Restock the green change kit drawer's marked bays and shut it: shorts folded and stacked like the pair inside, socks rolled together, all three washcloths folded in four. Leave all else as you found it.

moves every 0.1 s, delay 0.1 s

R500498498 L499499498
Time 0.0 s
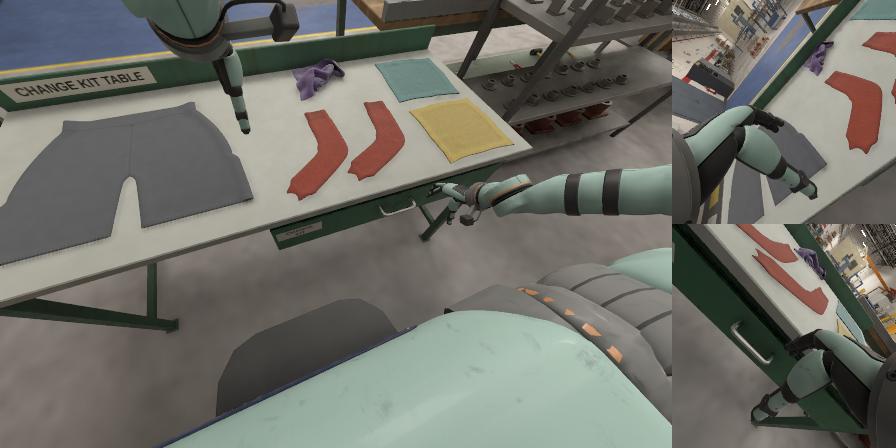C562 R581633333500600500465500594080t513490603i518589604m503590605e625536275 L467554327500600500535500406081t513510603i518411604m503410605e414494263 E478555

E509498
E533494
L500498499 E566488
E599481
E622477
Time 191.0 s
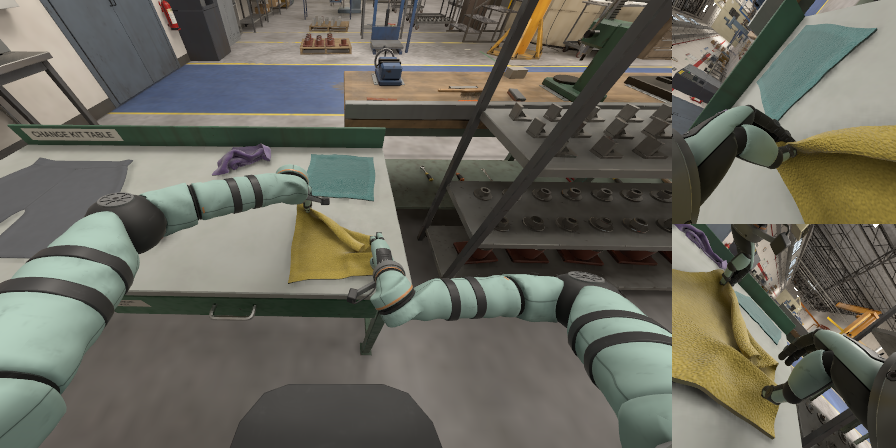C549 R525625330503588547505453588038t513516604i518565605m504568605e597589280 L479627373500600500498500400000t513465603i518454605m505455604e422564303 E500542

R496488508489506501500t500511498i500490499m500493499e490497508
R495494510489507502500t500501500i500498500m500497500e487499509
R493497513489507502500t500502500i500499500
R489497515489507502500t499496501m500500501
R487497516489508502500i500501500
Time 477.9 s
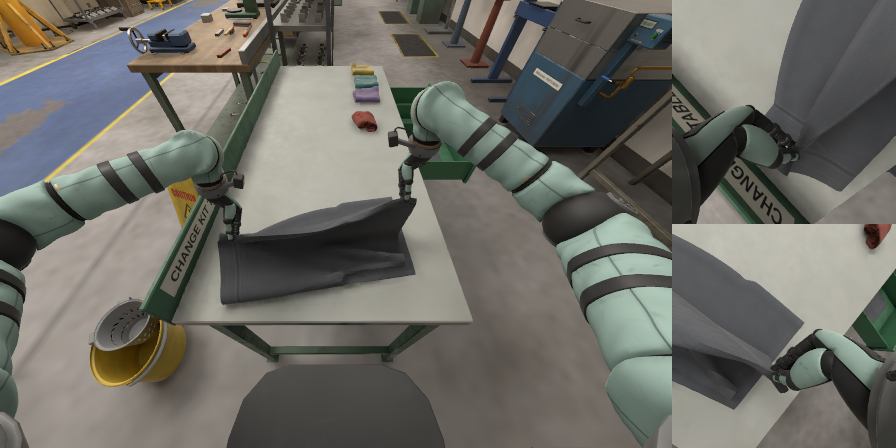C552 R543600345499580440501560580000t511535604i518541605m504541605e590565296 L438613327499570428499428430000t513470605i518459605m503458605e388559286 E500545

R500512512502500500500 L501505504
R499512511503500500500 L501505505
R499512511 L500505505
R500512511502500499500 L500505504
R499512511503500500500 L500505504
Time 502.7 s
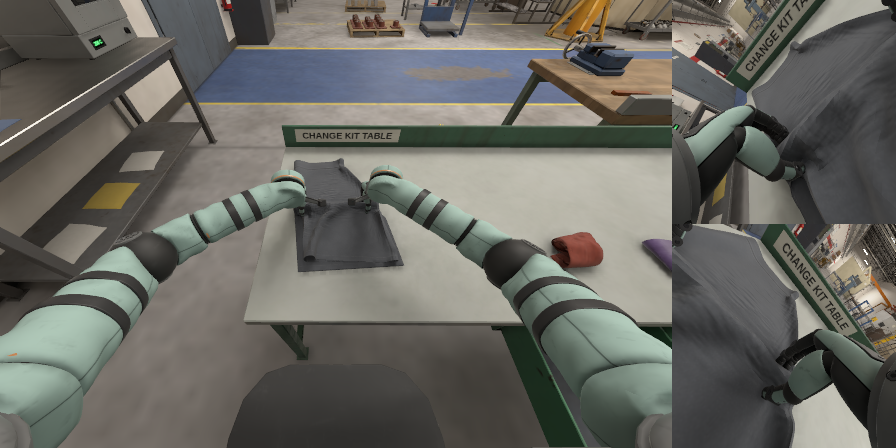C552 R525633372500600504494496600031t512512605i518555605m504558605e577588292 L475633369500600504506504400032t512487604i518445606m504439605e419585296 E500545

Rt500506500i500494500m500495500 Lt500495500i500506500m500505500
Rt500507500i500494500m500494500 Lt500495500i500507499m500505500
R500502499500500500500t500507500i500493500m500494500 Li500507499m500505500
Rt500507500i500493500m500494500 Lt500495500i500507499m500505500
Rt500508499i500492499m500494499 Lt500494500i500506500m500505500
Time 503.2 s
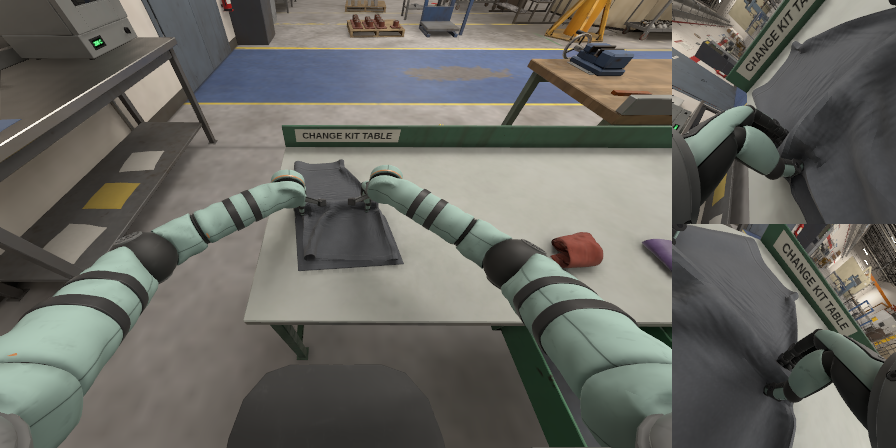C552 R525633372500600504494496600020t512517605i518548606m504551606e577588292 L475633369500600504506504400022t512484604i518452606m504445605e419585296 E500545

Rt501509499i500491497m500493499 Li500506500m500505500
Rm500494499 Lt500493500i499507499m500506500
Rt501503499i499497499m500494499 Lt500498500i499507498m500506500
Ri499500500m500495500 Lm500506499
Rm500495500 Lm500507499
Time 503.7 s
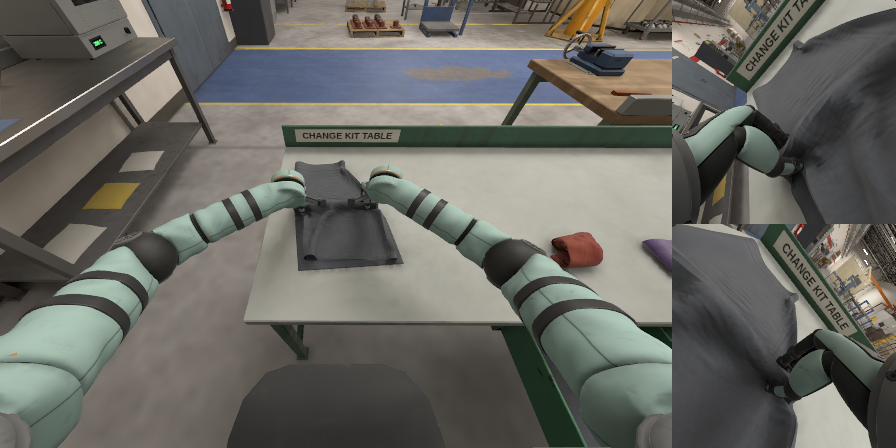C552 R525633372500600504494496600010t512520605i518542605m504544606e577588292 L475633369500600504506504400015t512483605i518458605m504451606e419585296 E500545

Rt500504500
Rt501519496i499490496m500496497 Lm500506499
Rt503533488i498481491m500491494 Lm500506499
Rt505542479i497475485m501487491 Lm500506499
Lt501488498i500504498m500503498
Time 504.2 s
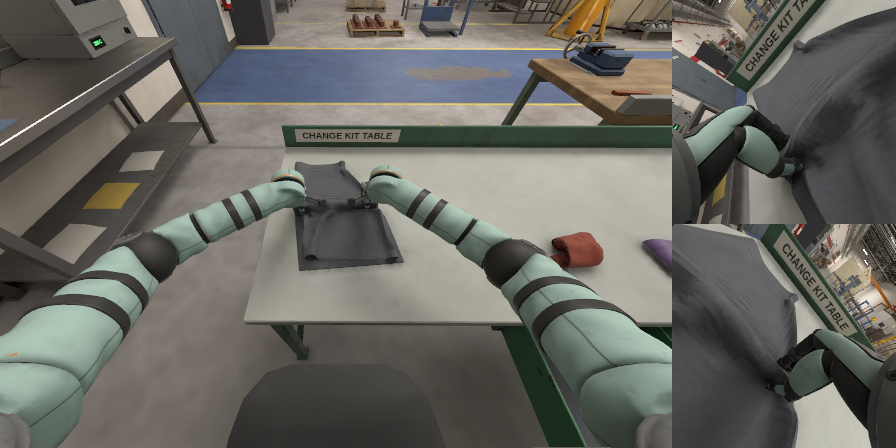C552 R525633372500600504494496600005t512523604i518540605m502541605e577588292 L475633369500600504506504400012t512483605i518460605m504457606e419584296 E500545

Ri497475484m503487492 Lt503472492i498514493m500507495
Rt505539479m502486492 Lt505460483i497521487m501511492
Ri496474484m502485492 Lt505458480i496523485m501512493
Rt505540479 Lt505461480
Ri496474483m502485491 Lt505461480i496523485
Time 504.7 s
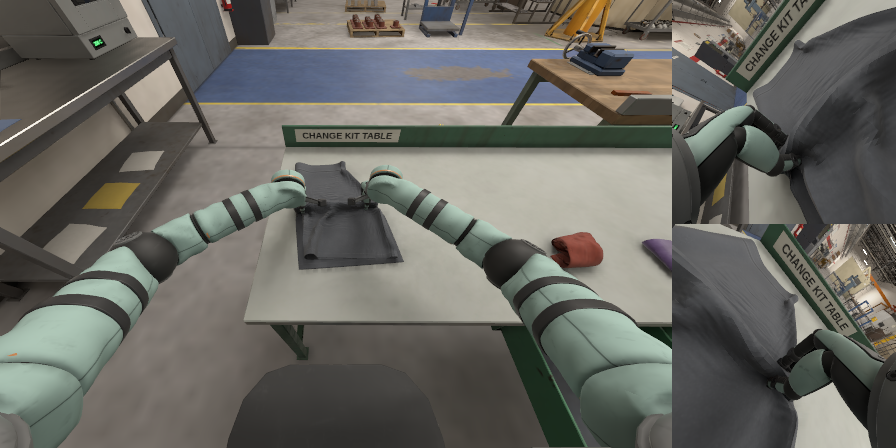C552 R525633372500600504494496600003t513524604i518540605m503541606e577588292 L475633369500600504506504400003t513477604i518463604m503461604e419585296 E500545

Ri495474483m502484491 Lt505460479m501512493
hold
Lt505459478i496523484m501513493
Rt505541478
R501502499 L499500500m501513493
R501500499 L499498500
R501496499 L499495499
R501492499t505542478 L499491499m501513492e498494503
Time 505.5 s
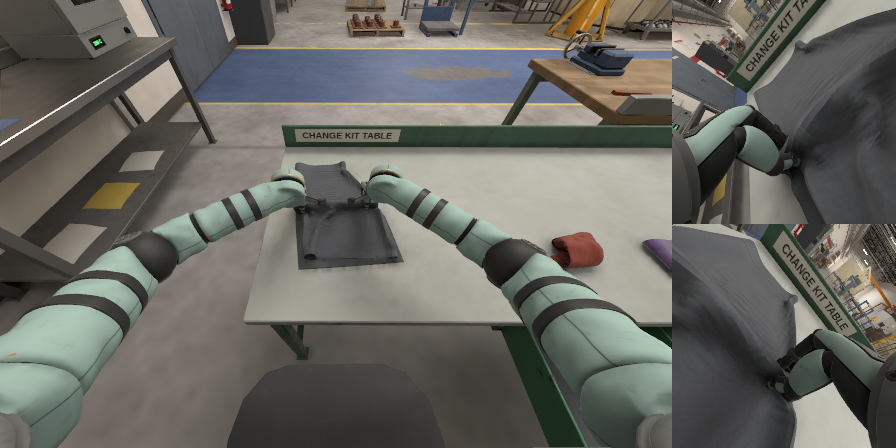C552 R525633371500600504494496600003t514524604i518540605m503540606e577588292 L475633369500600504506504400002t513477604i518463604m504462605e419584296 E500545

R501487499m502485490 L499487499
R501485498e502492504 L500485498
R500484498 L500485498
R500484499 L500485499
R500485499 L500485499
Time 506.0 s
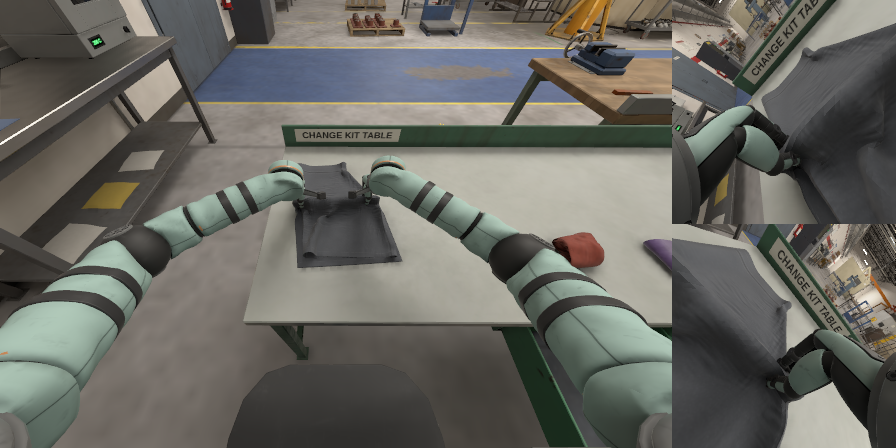C552 R525626371500600504494496600003t514524605i518540605m503540606e579586292 L475626369500600504506504400002t513476604i518463604m504462605e417581296 E500545

R500486499 L500485499
R501487499 L500486499
R500488499 L500488499
R500491499 L500491498
R500494498 L500494498
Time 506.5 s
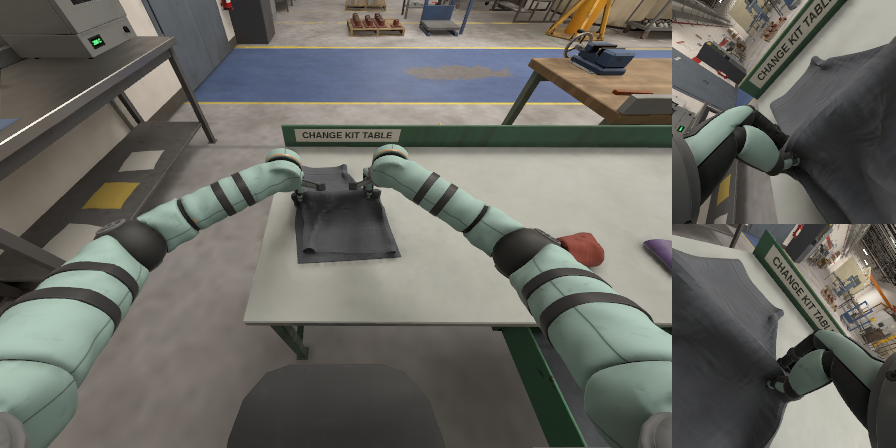C552 R525620371500600504494496600003t514524605i518540605m503540606e579583293 L475620369500600504506504400002t513476604i518463604m504461605e417578297 E500545

R500496498
hold
hold
R500497499 L500497499
R500494499 L500494499
R500490499 L499490499500501500500
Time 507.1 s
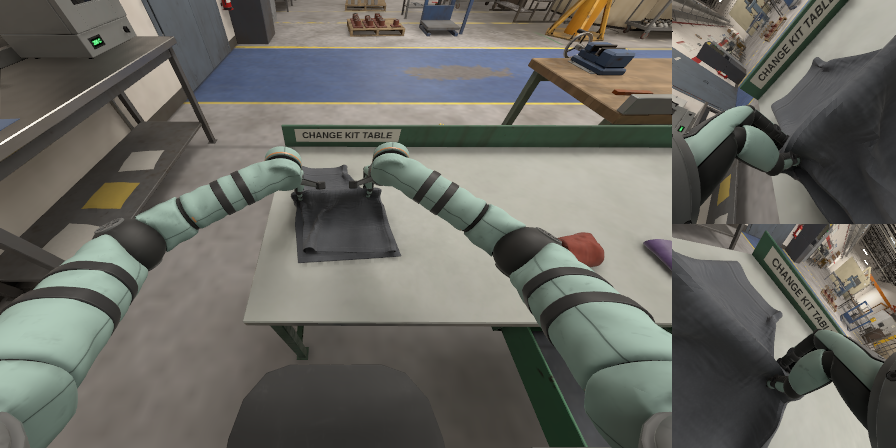C552 R525619371500600504494496600003t514524605i518540605m503540606e580582293 L475619369500600504506504400002t513476604i518463604m504461605e417578297 E500545

R500487498 L499486498
R500483498500501500500 L500484498
R501481498 L500482498
R501481497 L499481497
R500481496 L500481497500501500500
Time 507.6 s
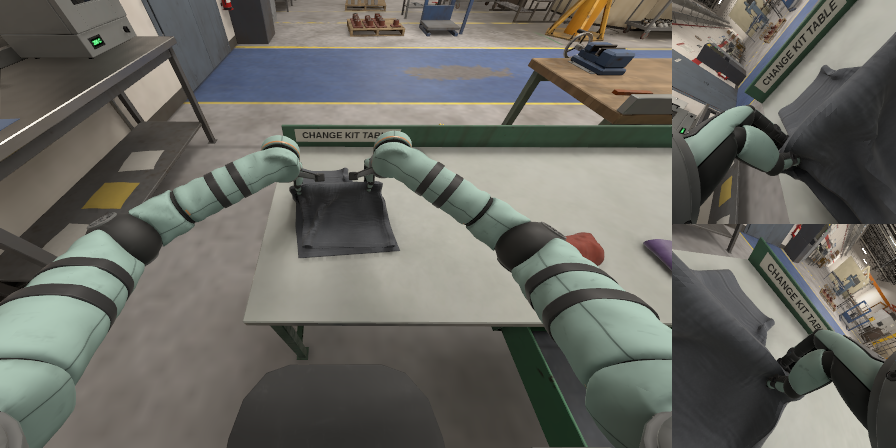C552 R525612371500600504495496600003t514524605i518540605m503540606e580580295 L475612368500600504505504400002t513476604i518463604m504461605e416575298 E500545

R500480496 L500481497
R500481497500501500500 L499481497
R500481497 L500481497
R500481496 L500481497
R500481495 L500481496500501500500e498489503
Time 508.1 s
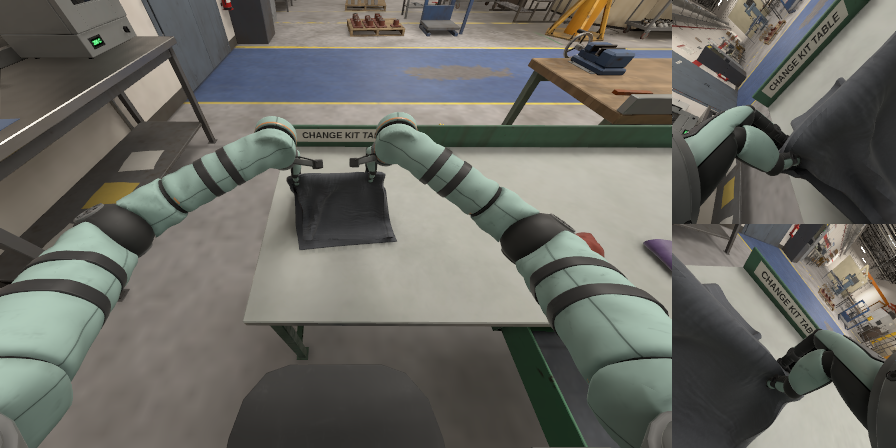C552 R525602370500600504496496600003t514524605i518541605m503540606e581576296 L474602368500600504504504400002t513476604i518463604m504461605e415571299 E500545

R500481495 L500482496
R500482496500501500500 L500482496
R500482496 L499481496
R500481495 L500481496
R500481494e500488503 L500482495499501500500
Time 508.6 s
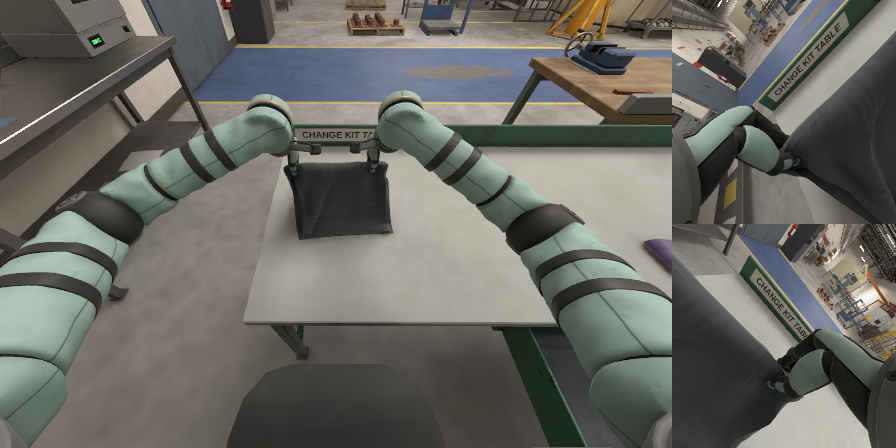C553 R525592368500600504497496600003t514524605i518541605m503540606e581572297 L474593366500600504504504400002t513476604i518463604m504461605e414565300 E500545

R500482494499501500500 L500482495
R500482494 L500481495
R501483493 L499482494499501500500
R501482493 L499482493
R500482492499501500500 L500482493t505459478
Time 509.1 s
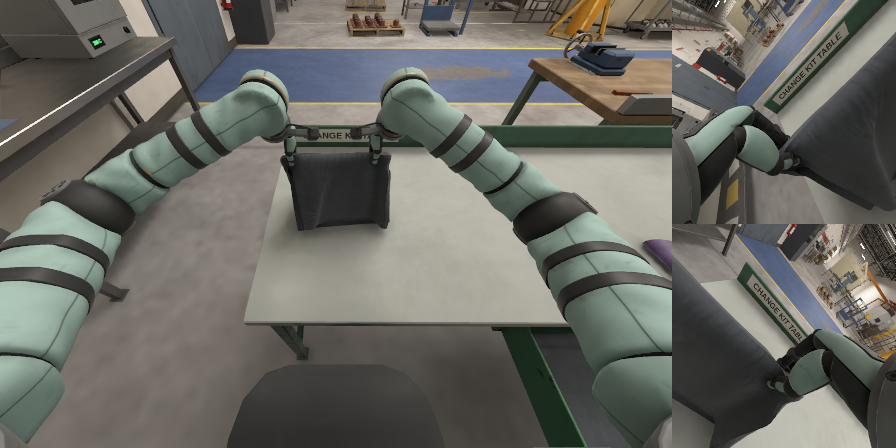C552 R525584365500600503498497600003t514524605i518541605m503540606e582567299 L474584364500600502502502400002t513476604i518463604m504461605e413560301 E500545

R500482491 L500483492
R500482491 L500482492499501500500
R500482491 L500482492
R501483490499501500500 L500482491
R500483490 L500482491499501500500
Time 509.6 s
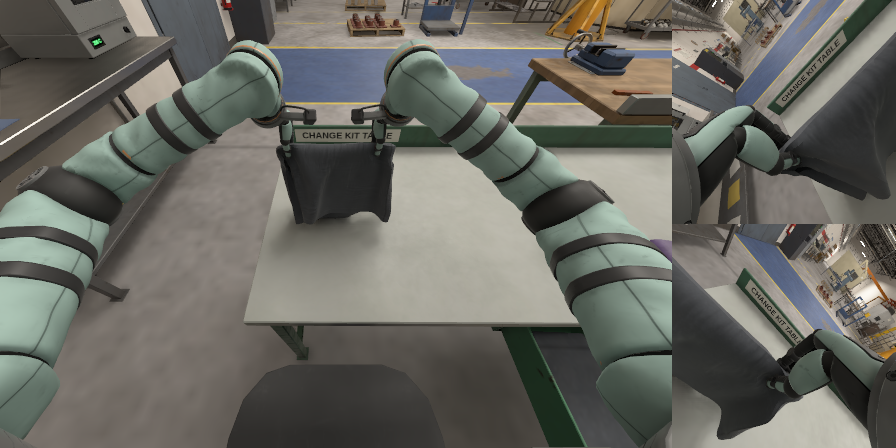C552 R525575361500600502499498600003t514524605i518541605m503540606e583561300 L474575361500600501501501400002t513476604i518462604m504461605e412555302 E500545

R500483490 L500483491
R500483490499500499500 L500483491
R500485490 L500485491
R500486491499501500500 L500487492499501500500
R501490493 L500490494
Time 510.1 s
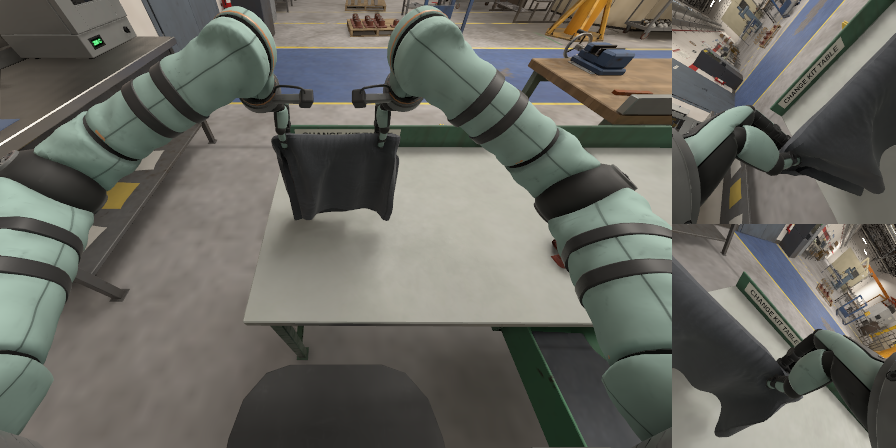C552 R525567356500600501500499600003t514524605i518541605m503540606e584555300 L474567356500600501500501400002t513476604i518462604m504461605e411549301 E500545

R501493495 L500493496
L500496497
hold
R500498499
hold
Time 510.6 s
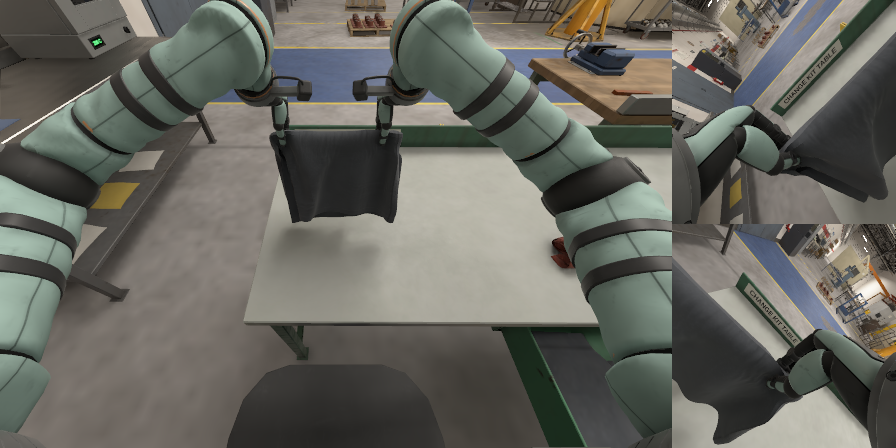C552 R525564355500600500501500600003t514524605i518541605m503540606e584553300 L474564355500600500500500400002t513476604i518462604m504461605e410547301 E500545

hold
hold
hold
hold
hold
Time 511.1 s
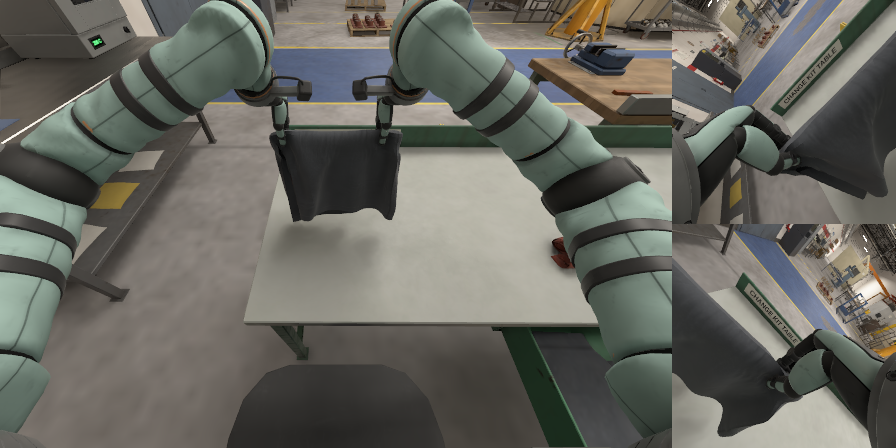C552 R525564355500600500501500600003t514524605i518541605m503540606e584553300 L474564355500600500500500400002t513476604i518462604m504461605e410547301 E500545

hold
hold
hold
hold
hold
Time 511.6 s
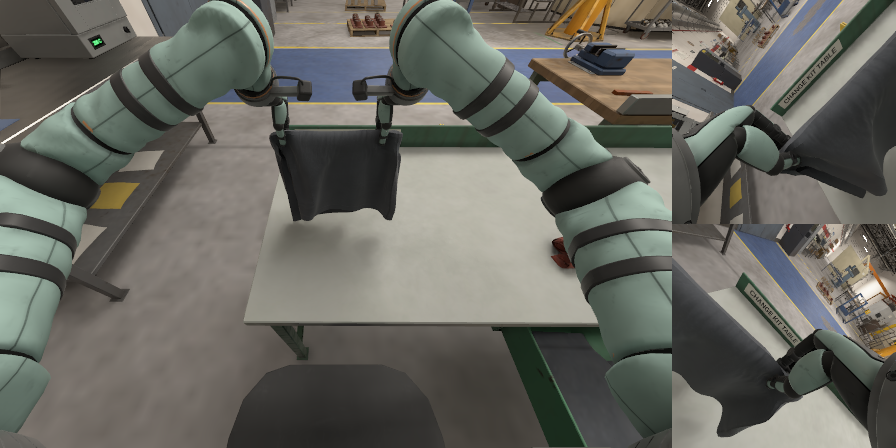C552 R525564355500600500501500600003t514524605i518541605m503540606e584553300 L474564355500600500500500400002t513476604i518462604m504461605e410547301 E500545

hold
hold
hold
hold
hold
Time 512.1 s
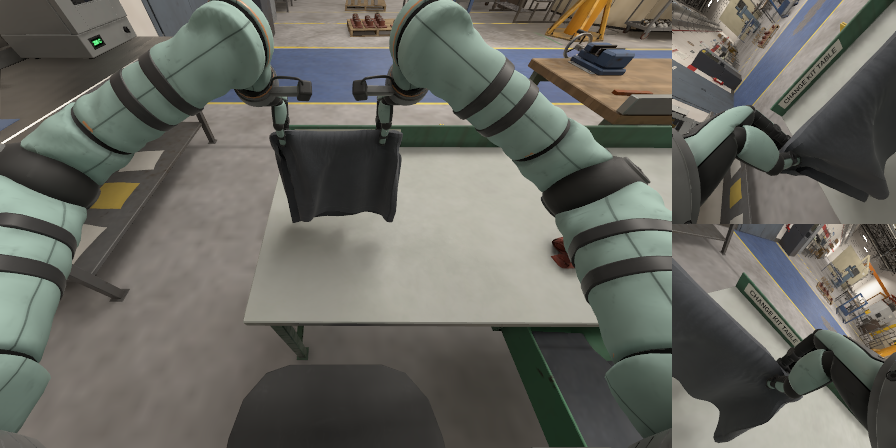C552 R525564355500600500501500600003t514524605i518541605m503540606e584553300 L474564355500600500500500400002t513476604i518462604m504461605e410547301 E500545

hold
hold
hold
hold
hold
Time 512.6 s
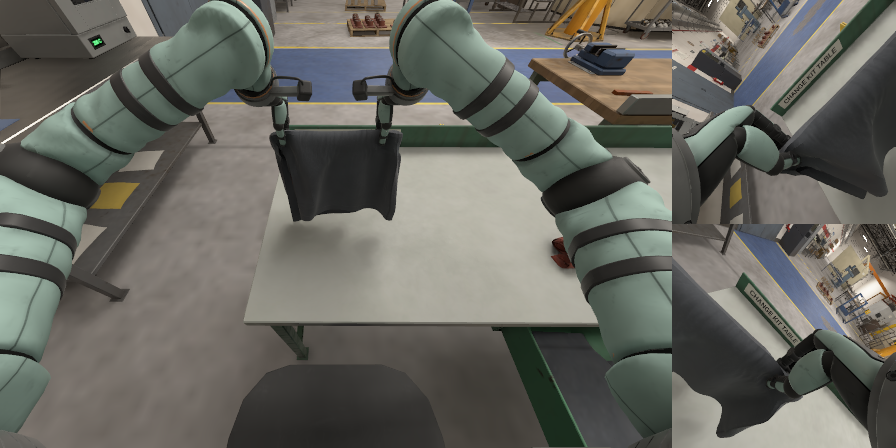C552 R525564355500600500501500600003t514524605i518541605m503540606e584553300 L474564355500600500500500400002t513476604i518462604m504461605e410547301 E500545

hold
hold
hold
hold
hold
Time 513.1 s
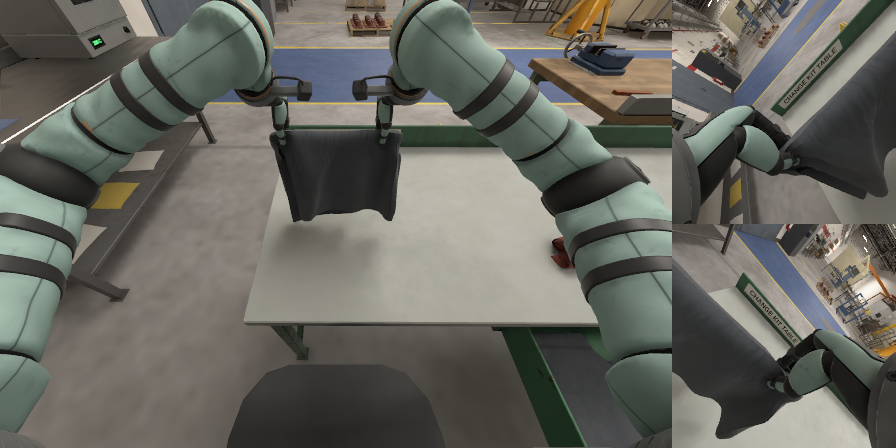C552 R525564355500600500501500600003t514524605i518541605m503540606e584553300 L474564355500600500500500400002t513476604i518462604m504461605e410547301 E500545

hold
hold
hold
hold
hold
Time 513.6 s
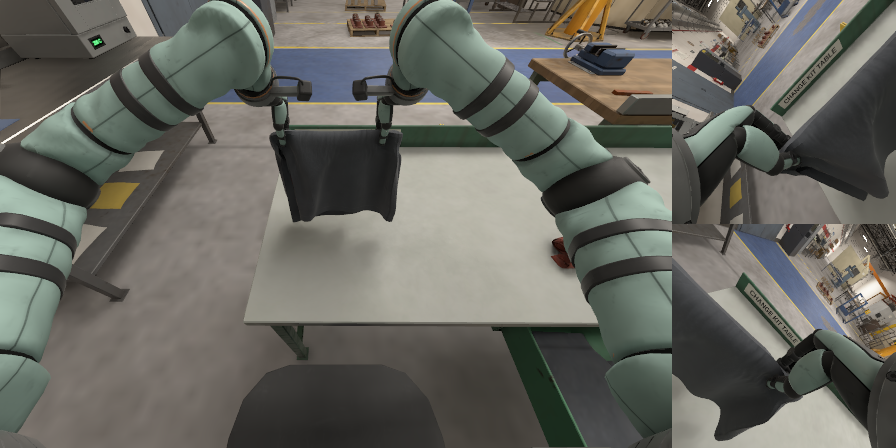C552 R525564355500600500501500600003t514524605i518541605m503540606e584553300 L474564355500600500500500400002t513476604i518462604m504461605e410547301 E500545

B498499500
B491497500
B482494500
L501495494 B473491500
L502494493 B464488501
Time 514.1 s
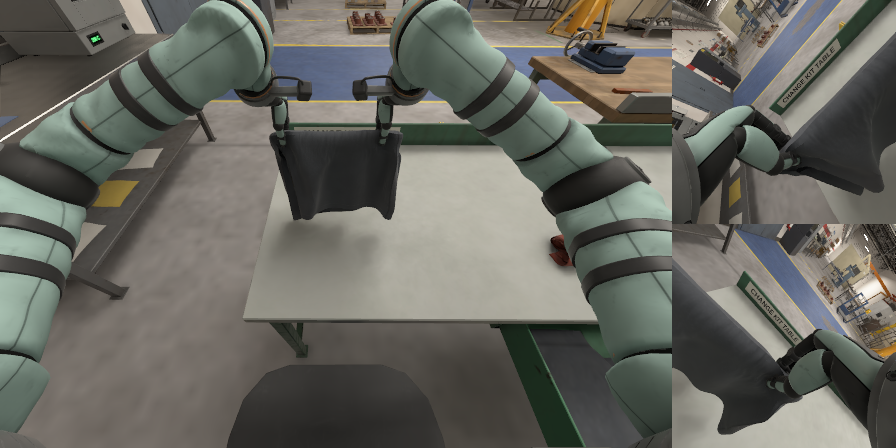C553 R525565354500600499501501600003t514524605i518541605m503540606e585552298 L474565354500600499500499400002t513476604i518462604m504461605e411546299 E500545

B456486501
B450484500
B445482500
B442481501
B439480501
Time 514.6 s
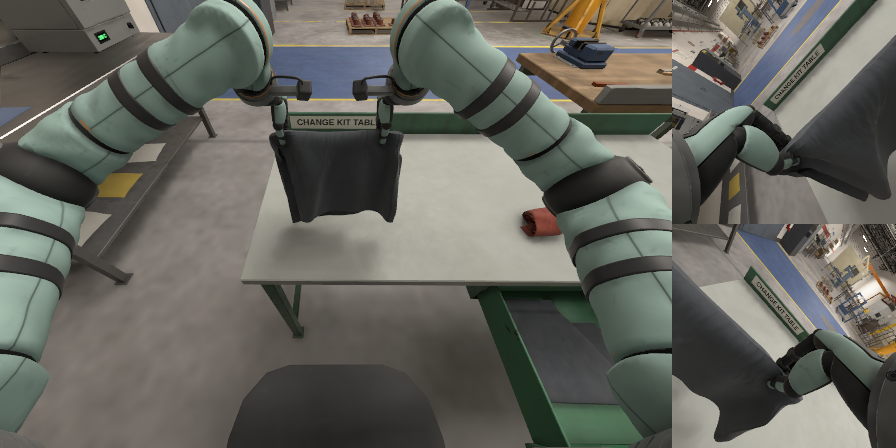C553 R525564354500600500501500600003t514524605i518541605m503540606e585552300 L474564354500600500500500400002t513476604i518462604m504461605e410546301 E500545

B437479501
B436479501
B437479500
B440480500
B444481501
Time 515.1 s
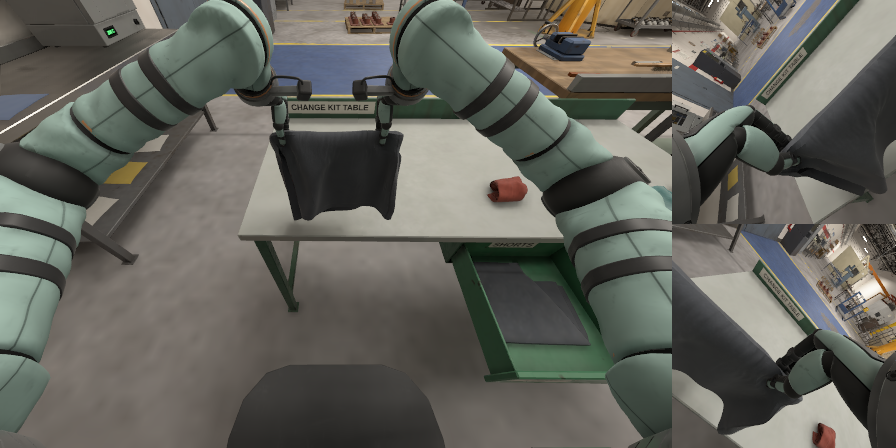C552 R525564355500600500501500600003t514524605i518541605m503540606e584553300 L474564355500600500500500400002t513476604i518462604m504461605e410547302 E500545

B449483501
B455485500
B462488500
B470490501
B479493501
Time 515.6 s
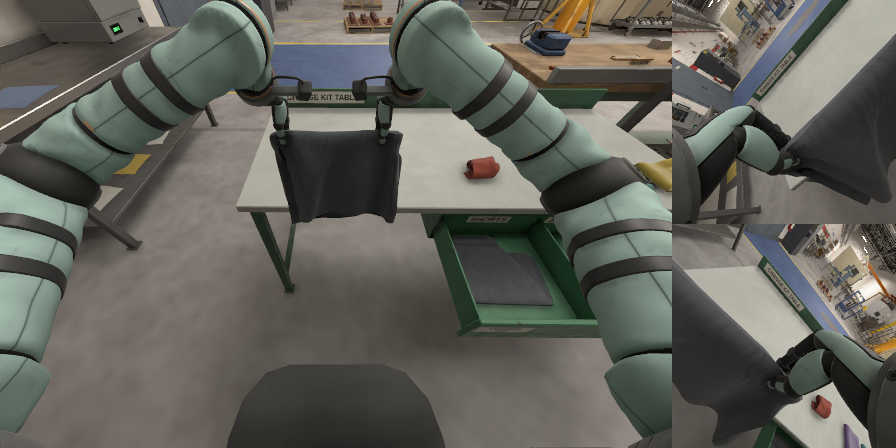C552 R525564355500600500501500600003t514524605i518541605m503540606e584553301 L474564355500600500500500400002t513476604i518462604m504461605e410547303 E500545

B488496500
B495498500
B499495500
B500488500
B500480500
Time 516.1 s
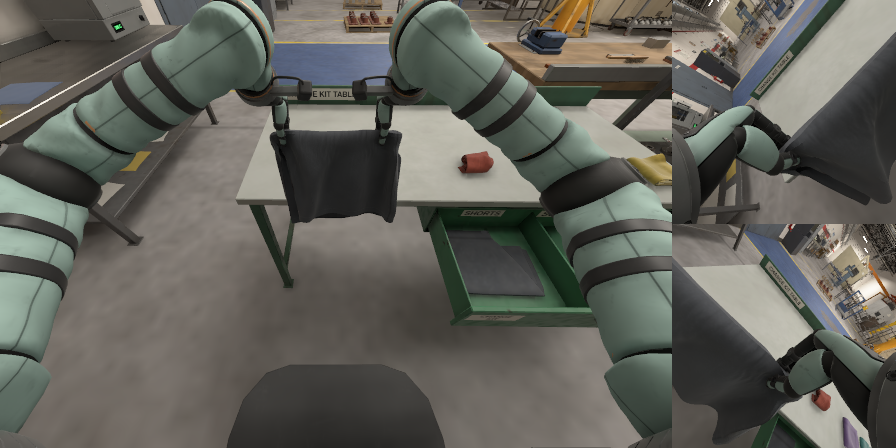C552 R525564355500600500501500600003t514524605i518541605m503540606e585553300 L474565355500600500500500400002t513476604i518462604m504461605e411547302 E500545

B499473500
B499466500
B499459500
B498453500
B498448500
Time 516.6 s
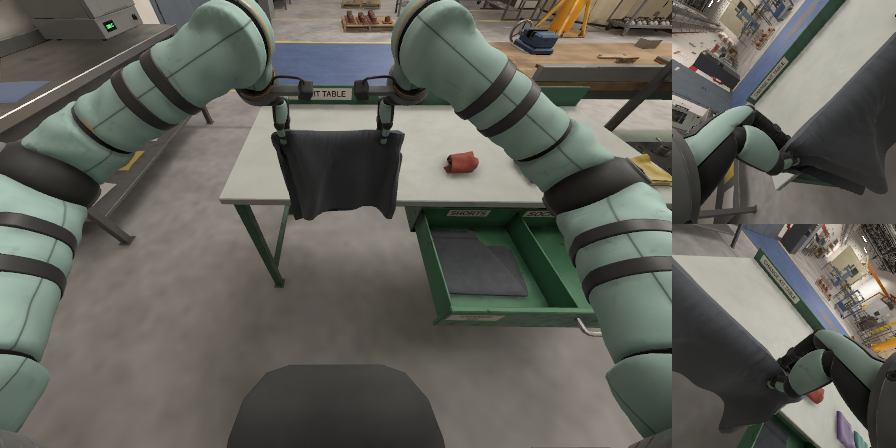C552 R525564355500600500501500600003t514524605i518541605m503540606e585553300 L475564355500600500499500400002t513476604i518462604m504461605e411547302 E500545

B498444500
B498440500
B498436500
B498433500
B498431500
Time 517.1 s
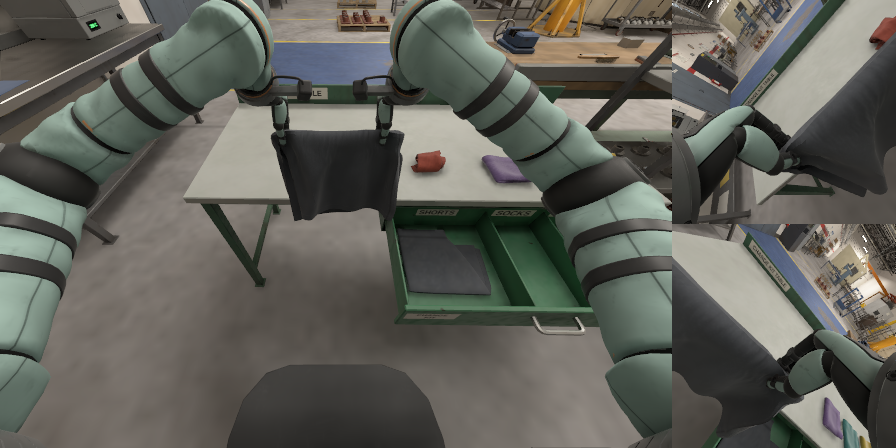C552 R525564355500600500501500600003t514524605i518541605m503540606e585553300 L474564355500600500500500400002t513476604i518462604m504461605e411547301 E500545

B498430501
B497430501
B497431500
B498432500
B498434500
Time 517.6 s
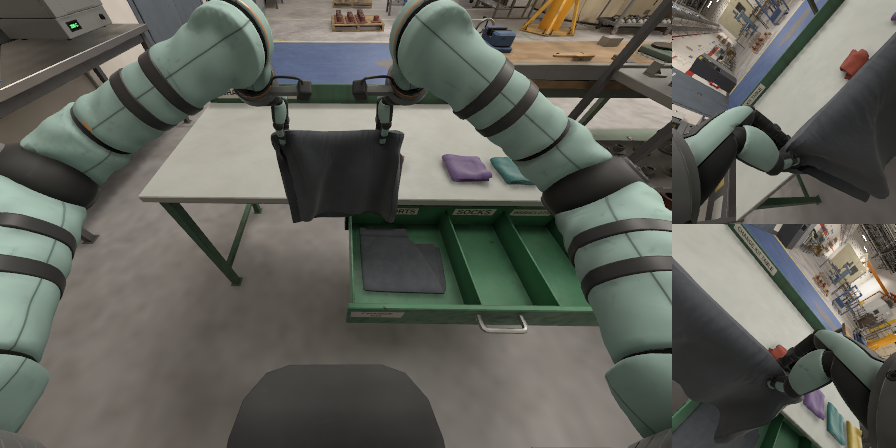C552 R525564355500600500501500600003t514524605i518541605m503540606e584553300 L474564355500600500500500400002t513476604i518462604m504461605e410547301 E500545

B498438500
B498442500
B498446500
B498451500
B498457500
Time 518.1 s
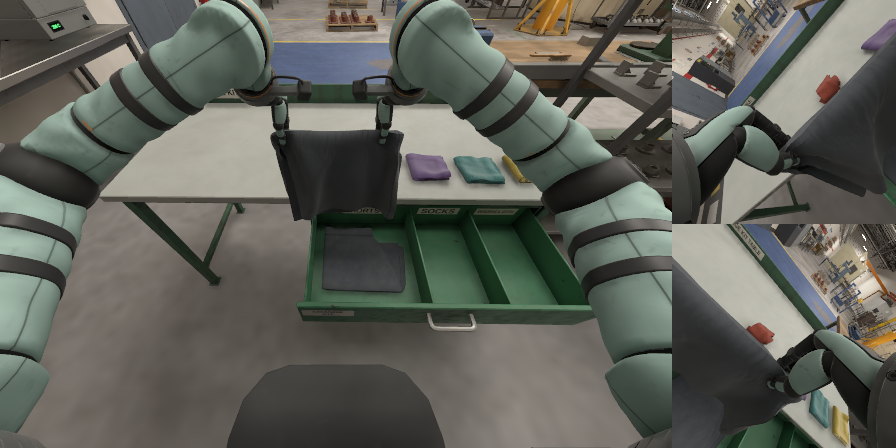C552 R524564355500600500501500600003t514524605i518541605m503540606e583553300 L474564355500600500500500400002t513476604i518462604m504461605e410547301 E500545

B499463500
B499469500
B499477500
B499485500
B500492500
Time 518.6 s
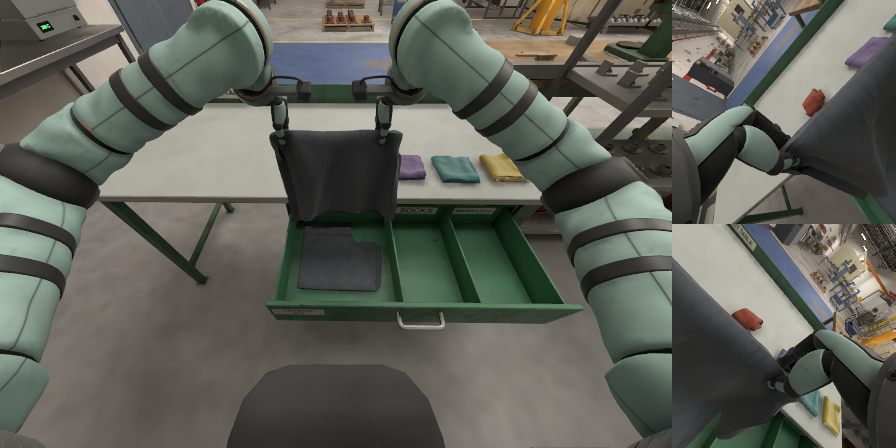C552 R524564355500600500501500600003t514524605i518541605m503540606e583553300 L474564355500600500500500400002t513476604i518462604m504461605e409547301 E500545

hold
hold
hold
hold
hold
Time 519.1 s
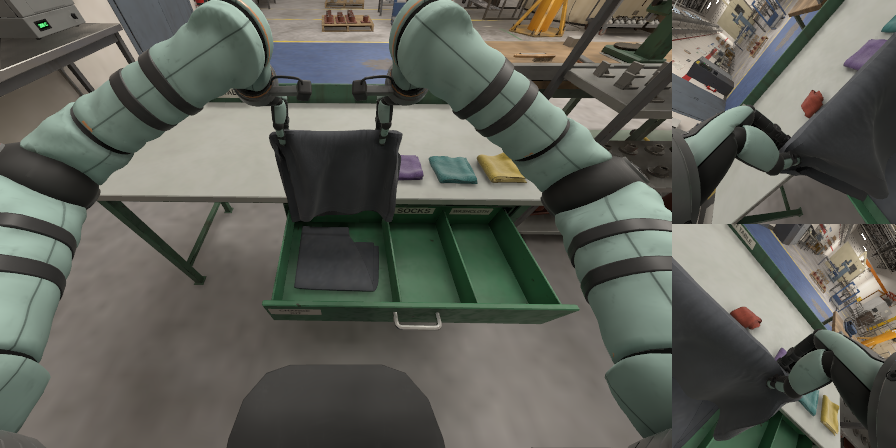C552 R525564355500600500501500600003t514524605i518541605m503540606e585553300 L474564355500600500500500400002t513476604i518462604m504461605e411547301 E500545

hold
hold
hold
hold
hold
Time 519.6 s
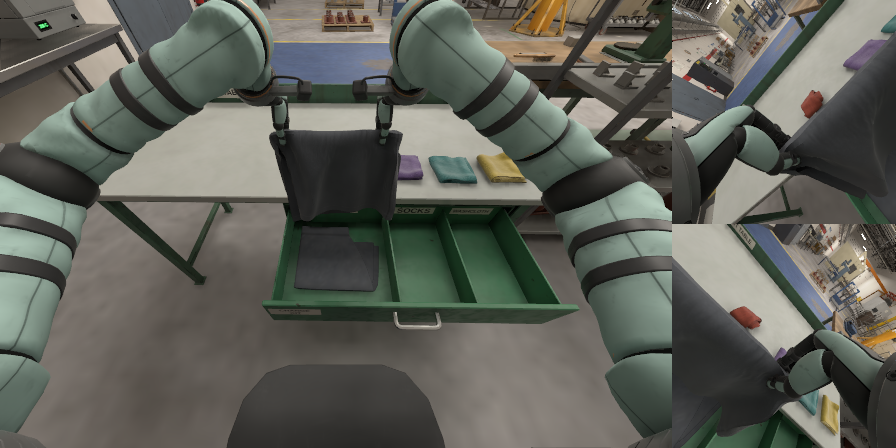C552 R525564355500600500501500600003t514524605i518541605m503540606e584553300 L474564355500600500500500400002t513476604i518462604m504461605e410547301 E500545

hold
hold
hold
hold
hold
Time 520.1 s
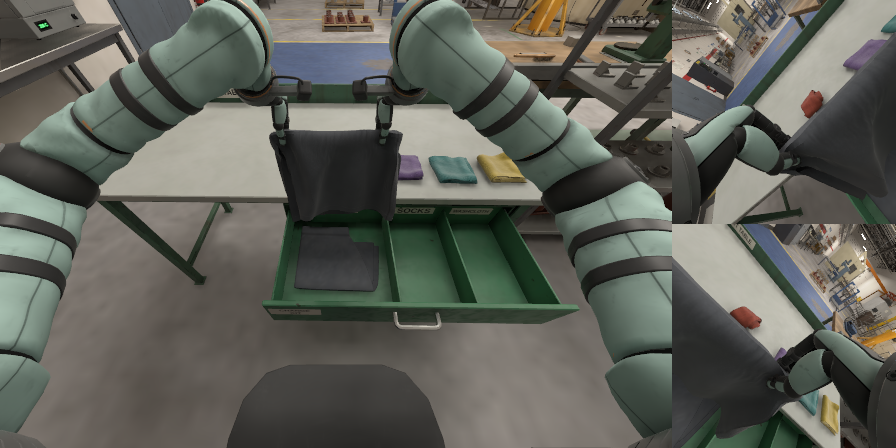C552 R525564355500600500501500600003t514524605i518541605m503540606e584553300 L474564355500600500500500400002t513476604i518462604m504461605e410547301 E500545

hold
hold
hold
hold
hold
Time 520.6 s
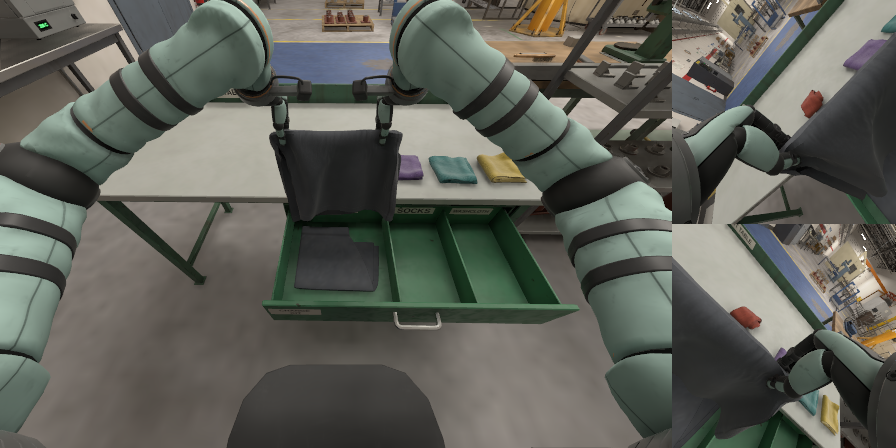C552 R525564355500600500501500600003t514524605i518541605m503540606e584553300 L474564355500600500500500400002t513476604i518462604m504461605e410547301 E500545

hold
hold
hold
hold
R500500499 L500500499
R500504499501500500500 L500503500501500500500
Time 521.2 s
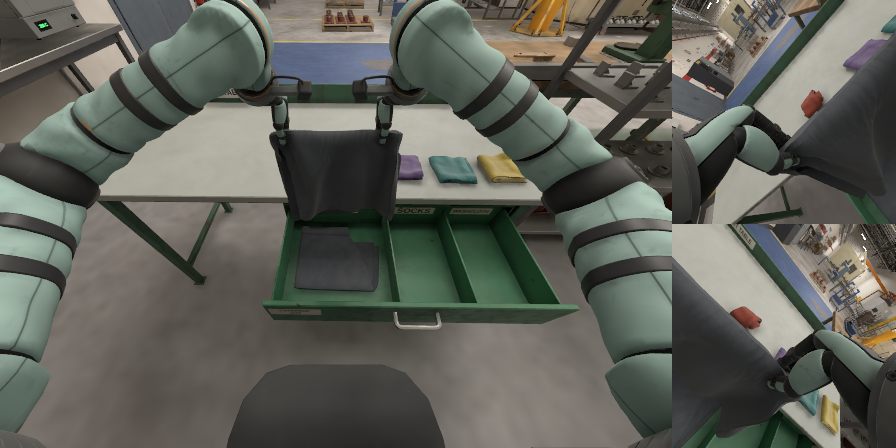C552 R525564355500600500501500600003t514524605i518541605m503540606e584553300 L474564355500600500500500400002t513476604i518462604m504461605e410547301 E500545

R500509500502500500500 L500508501502500500500
R500513501503501500500 L500513503503501500500
R500516503503501500500i495473483 L499517504503501500500
R500518503503500500500 L499519505503501500500
R499520503504500500500 L499519505504501500500
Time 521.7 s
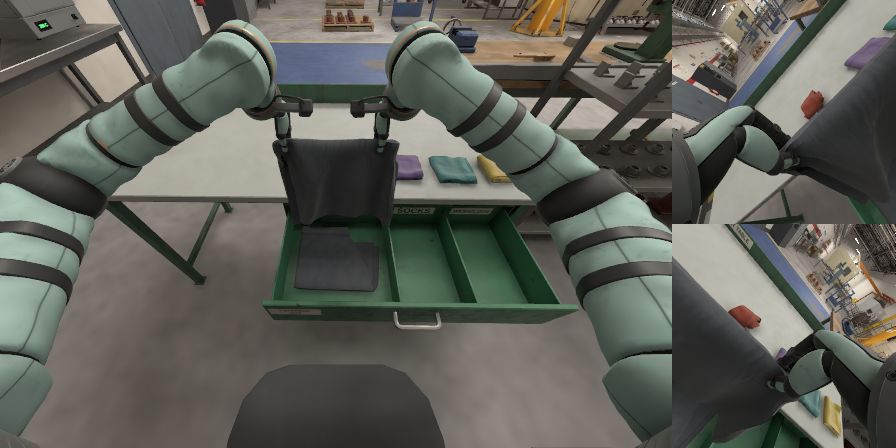C552 R525571356500600504502496600003t514524605i518541605m503540606e585558299 L474571357500600504499504400002t513476604i518462604m504461605e410552301 E500545

R499520504504501500500 L499519505504501500500
R500520504504501500500 L499519505504501500500
R500520504504501500500 L500520505504501500500
R500519504504501500500 L500520505504501500500
R501519504504501500500 L500519506504500500500
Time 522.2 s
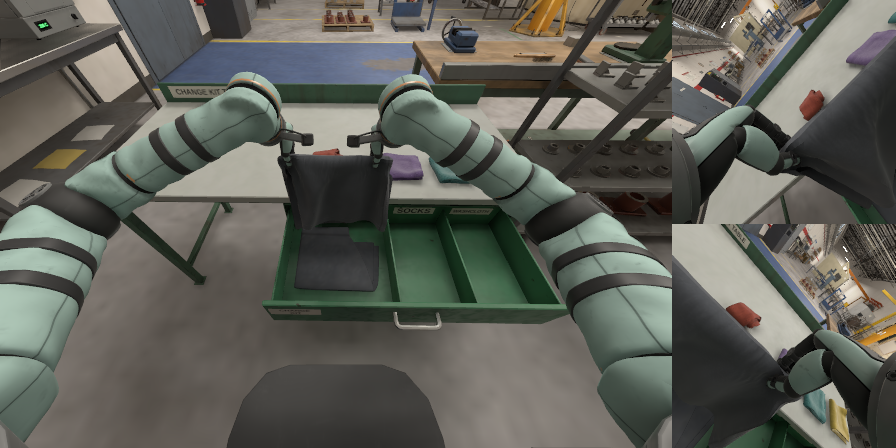C552 R524583359500599511503489599003t514524605i518541605m503540606e585567297 L474583361500599511497511401002t513476604i518462604m504461605e409562299 E500545

R500519504504501500500 L500519506504501500500
R500520505504500500500 L500519506504501500500
R500519505505500500500 L499519506505500500500
R500519505506500500500 L499519505506500500500i496524484
R501519505506500500500 L500519505506501500500
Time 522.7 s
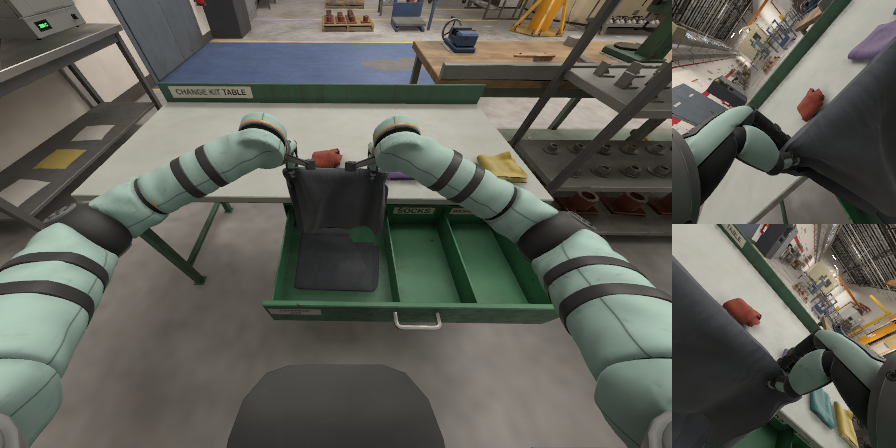C552 R524595363501598518504482598003t514525605i518541605m503540606e586575295 L474595365501598518496518402002t513476604i518462604m504461605e409570297 E500545

R501519506507500500500 L500519506507500500500
R501519506507500500500 L500519506507500500500
R501519506507500500500 L501519506507500500500m501514491
R500519506507500500500 L500519506507500500500
R500519506507500500500 L500519506507500500500
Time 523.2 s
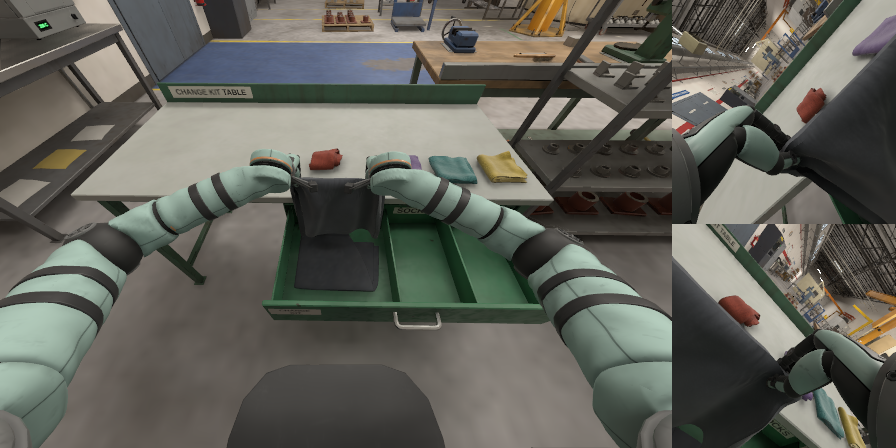C552 R525607368501595530504470595003t514525605i518541605m503540606e586582291 L474606370501595530496530405002t513476604i518462604m504461605e409578294 E500545

R500518506508500500500 L500519506508500499500
R501519506508500500500 L500519506508500499500
R500517505507500500500 L500517505507500500500
R500514504506500500500 L500514504506500500500
R501509503505500500500 L499509502504500500500
